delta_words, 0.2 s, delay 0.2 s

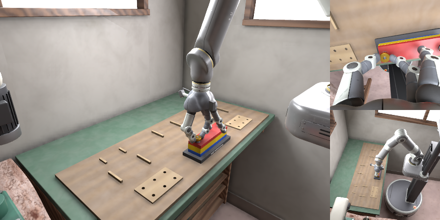R 119 413 713, 0 100 0, 81 0 59, 23, tips 0 -25 176, 30 95 177, 0 21 178, -30 108 170. Base. Camera 516, 0 40 92, 100 0 0

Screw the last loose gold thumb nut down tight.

R right 1 near 1 cw 45 close 14t500503499i500500499m500495499r500500500 B500500500
